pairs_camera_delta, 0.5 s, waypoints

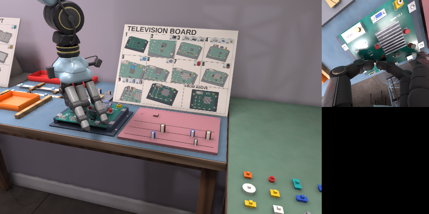R -263 11 759, -4 89 45, 69 35 -64, 4, tips 0 -15 158, 30 115 165, 0 12 160, -30 118 163. Camera 379, 2 -90 -43

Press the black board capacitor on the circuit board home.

position x=+0 y=-6 z=-3 grip=-4 thumb thumb_x=+0 thumb_y=+3 thumb_z=+0 index index_x=+0 index_y=+9 index_z=-9 middle middle_x=+0 middle_y=-2 middle_z=+0 ring ring_x=+0 ring_y=+7 ring_z=-6
